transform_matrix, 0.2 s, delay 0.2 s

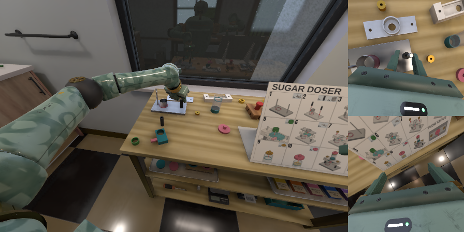R 470 -326 216, 49 -3 -87, -9 -100 -1, 110. L 733 196 74, 52 -11 -85, -18 -98 1, 34. Base. Camera 209 31 438, 69 28 -67, 37 -93 0
right matrix: 0.868 -0.087 0.490 0.470 -0.082 -0.996 -0.032 -0.326 0.490 -0.012 -0.871 0.216; gripper: 0.110
left matrix: 0.837 -0.183 0.515 0.733 -0.148 -0.983 -0.108 0.196 0.526 0.014 -0.850 0.074; gripper: 0.034
base: 0.000 0.000 0.000

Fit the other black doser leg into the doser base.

right matrix: 0.867 -0.087 0.490 0.470 -0.082 -0.996 -0.032 -0.326 0.491 -0.012 -0.871 0.216
left matrix: 0.838 -0.182 0.514 0.721 -0.148 -0.983 -0.107 0.198 0.525 0.014 -0.851 0.092
